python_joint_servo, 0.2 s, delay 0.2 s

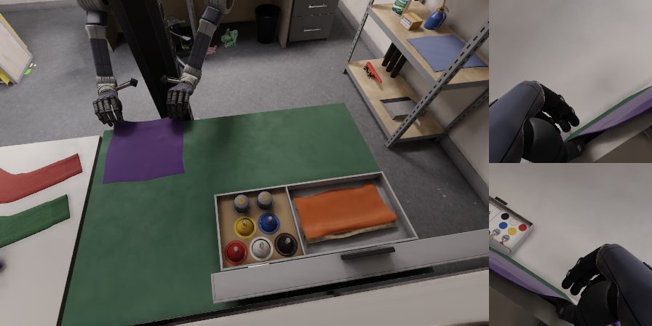R joints 16 -44 -4 81 -33 66 16, 279 -100 21, 85 25 -47, 45 14 88, 16, tips 15 31 125, 21 63 125, 4 62 125, -13 63 122, -28 66 110. L joints -27 -40 -12 80 23 63 -23, 280 88 21, 86 -21 -47, -46 11 -88, 16, tips 15 -31 125, 21 -62 125, 4 -62 126, -12 -62 122, -28 -65 109. Torso joints 597. Base. Camera 901 256 638, -53 7 -84, 15 99 -1
right.servo_j([0.279, -0.774, -0.076, 1.416, -0.571, 1.144, 0.285])
right.gripper.move(0.016)
right.move_thumb(0.015, 0.031, 0.125)
right.move_index(0.021, 0.063, 0.125)
right.move_middle(0.004, 0.062, 0.125)
right.move_ring(-0.013, 0.063, 0.122)
right.move_little(-0.028, 0.066, 0.110)
left.servo_j([-0.465, -0.690, -0.213, 1.404, 0.409, 1.103, -0.401])
left.gripper.move(0.016)
left.move_thumb(0.015, -0.031, 0.125)
left.move_index(0.021, -0.062, 0.125)
left.move_middle(0.004, -0.062, 0.126)
left.move_ring(-0.012, -0.062, 0.122)
left.move_little(-0.028, -0.065, 0.109)
torso.move(0.597)
base.move(0.000, 0.000, 0.000)

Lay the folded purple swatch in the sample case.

right.servo_j([0.279, -0.768, -0.074, 1.397, -0.568, 1.155, 0.279])
right.gripper.move(0.000)
right.move_thumb(0.015, 0.040, 0.125)
right.move_index(0.021, 0.054, 0.126)
right.move_middle(0.004, 0.054, 0.125)
right.move_ring(-0.013, 0.054, 0.122)
right.move_little(-0.027, 0.056, 0.110)
left.servo_j([-0.463, -0.683, -0.215, 1.381, 0.407, 1.118, -0.395])
left.gripper.move(0.000)
left.move_thumb(0.015, -0.040, 0.125)
left.move_index(0.021, -0.053, 0.126)
left.move_middle(0.004, -0.053, 0.126)
left.move_ring(-0.012, -0.052, 0.122)
left.move_little(-0.028, -0.057, 0.109)
